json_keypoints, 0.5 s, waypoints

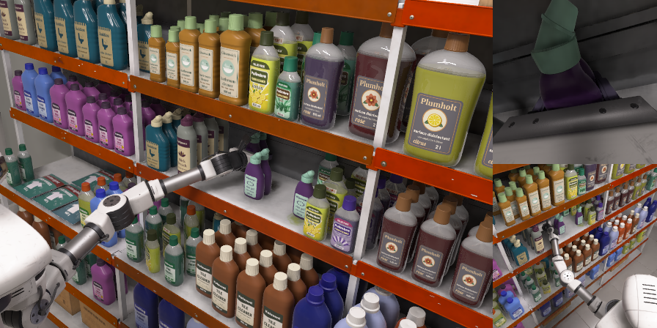R 1131 -62 1130, 99 0 -15, 0 -100 -1, 66. Base. Camera -141 -950 1829, 72 54 -43, 62 -79 4
{"arm": {"points": [1012.0, -62.3, 1147.5, 1130.6, -18.9, 1130.4, 1130.8, -104.6, 1129.2]}, "base": [0.0, 0.0, 0.000]}

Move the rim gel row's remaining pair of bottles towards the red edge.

{"arm": {"points": [1000.5, -60.2, 1165.6, 1119.0, -18.3, 1147.9, 1119.2, -101.1, 1146.8]}, "base": [0.0, -0.5, 0.000]}
